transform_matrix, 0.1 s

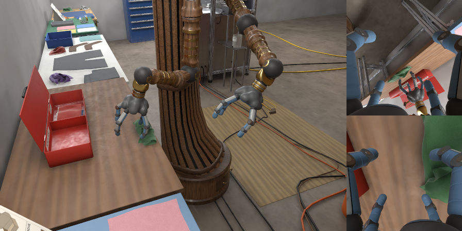R -55 -674 917, -29 -14 -95, 95 -13 -27, 145, tips 0 -84 179, 81 0 179, 0 81 179, -81 0 179. L 406 -547 990, -44 -39 -81, 70 -72 -2, 160, tips 0 89 179, 90 0 179, 0 -90 179, -90 0 179. Base. Camera 643 -1505 1599, -41 76 -51, 89 46 -3
right matrix: 0.089 0.954 -0.287 -0.055 0.981 -0.135 -0.142 -0.674 -0.174 -0.269 -0.947 0.917; gripper: 0.145; thumb: 0.000 -0.084 0.179; index: 0.081 0.000 0.179; middle: 0.000 0.081 0.179; ring: -0.081 0.000 0.179
left matrix: 0.571 0.695 -0.436 0.406 0.572 -0.719 -0.395 -0.547 -0.588 -0.024 -0.808 0.990; gripper: 0.160; thumb: 0.000 0.089 0.179; index: 0.090 0.000 0.179; middle: 0.000 -0.090 0.179; ring: -0.090 0.000 0.179
base: 0.000 0.000 0.000

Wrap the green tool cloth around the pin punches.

right matrix: 0.090 0.955 -0.283 -0.054 0.982 -0.133 -0.135 -0.671 -0.166 -0.266 -0.950 0.916; gripper: 0.138; thumb: 0.000 -0.079 0.179; index: 0.078 0.000 0.179; middle: 0.000 0.078 0.179; ring: -0.078 0.000 0.179
left matrix: 0.572 0.695 -0.436 0.406 0.572 -0.719 -0.395 -0.547 -0.588 -0.023 -0.808 0.990; gripper: 0.159; thumb: 0.000 0.090 0.179; index: 0.090 0.000 0.178; middle: 0.000 -0.089 0.178; ring: -0.090 0.000 0.178
